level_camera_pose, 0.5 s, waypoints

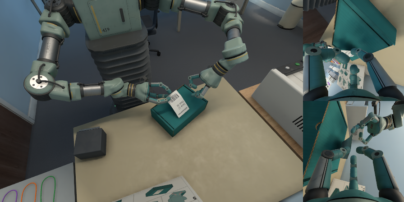R 34 552 425, 98 19 -9, 13 -88 -46, 18, tips 0 -18 147, 14 8 147, -14 9 146. L 159 576 444, -56 82 -14, 79 58 19, 9, tips 0 0 146, 16 -9 108, -17 -9 109. Base. Camera 704, -6 81 58, 100 7 0
R509638356598519491513412454018t500500500i500500500m500500500 L540644361444582486579558519009t500500500i500500500m500500500 B500500500

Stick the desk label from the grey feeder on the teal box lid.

R509644357593537496526426438018t500501500 L540644361444582486579558519010
